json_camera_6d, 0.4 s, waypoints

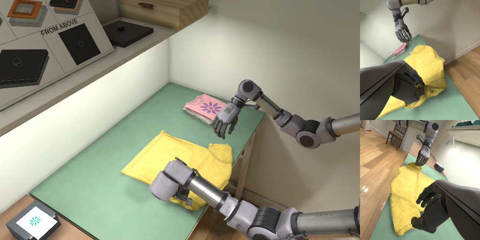R 209 63 1296, -6 82 57, -76 33 -56, 33, tips 15 23 124, 23 71 125, 5 71 125, -13 72 121, -33 72 109. L 11 290 1074, 2 75 66, -41 61 -68, 0, tips 15 -47 121, 22 -60 126, 5 -58 125, -11 -53 122, -29 -54 110. Base. Camera 938, 1 -79 -61
{"right": {"position": [0.209, 0.063, 1.296], "rotation": [0.645, 0.471, -0.601, -0.761, 0.334, -0.555], "gripper": 0.033, "thumb": [0.015, 0.023, 0.124], "index": [0.023, 0.071, 0.125], "middle": [0.005, 0.071, 0.125], "ring": [-0.013, 0.072, 0.121], "little": [-0.033, 0.072, 0.109]}, "left": {"position": [0.011, 0.290, 1.074], "rotation": [0.913, 0.253, -0.320, -0.407, 0.613, -0.678], "gripper": 0.000, "thumb": [0.015, -0.047, 0.121], "index": [0.022, -0.060, 0.126], "middle": [0.005, -0.058, 0.125], "ring": [-0.011, -0.053, 0.122], "little": [-0.029, -0.054, 0.110]}, "base": [0.000, 0.000, 0.000]}

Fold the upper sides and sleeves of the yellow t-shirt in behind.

{"right": {"position": [0.209, 0.063, 1.296], "rotation": [0.645, 0.471, -0.601, -0.761, 0.334, -0.556], "gripper": 0.033, "thumb": [0.015, 0.023, 0.124], "index": [0.023, 0.071, 0.125], "middle": [0.005, 0.071, 0.125], "ring": [-0.014, 0.073, 0.121], "little": [-0.033, 0.072, 0.109]}, "left": {"position": [0.024, 0.276, 1.091], "rotation": [0.905, 0.263, -0.335, -0.424, 0.629, -0.651], "gripper": 0.000, "thumb": [0.019, -0.065, 0.111], "index": [0.021, -0.042, 0.119], "middle": [0.005, -0.050, 0.121], "ring": [-0.011, -0.053, 0.122], "little": [-0.030, -0.054, 0.110]}, "base": [0.000, 0.000, 0.000]}
